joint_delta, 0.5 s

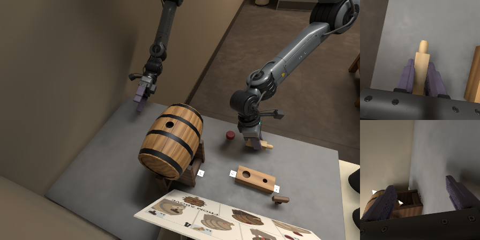R joints 2 11 -37 60 -1 19 -98, 485 -41 874, 79 55 -28, -5 -40 -92, 94. L joints -23 20 -6 92 9 -82 -54, 220 408 833, -21 33 -92, 84 54 0, 24. Torso joints 656. Base. Camera 645 580 1455, -33 -56 -76, -80 59 -9

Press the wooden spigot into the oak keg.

L392385613657356640398476
